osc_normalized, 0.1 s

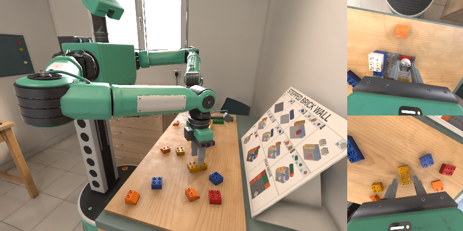R 625 -318 60, 0 0 -100, 54 -84 0, 44. L 533 35 57, 1 0 -100, 3 100 0, 30. Base. Camera 690 -795 406, -28 89 -37, 96 30 -1

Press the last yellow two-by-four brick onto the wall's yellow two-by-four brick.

[0.003, 0.004, -0.043, 0.000, 0.000, 0.000, 0.20, 0.000, 0.000, -0.016, 0.000, 0.000, 0.000, 1.00, 0.000, 0.000, 0.000]
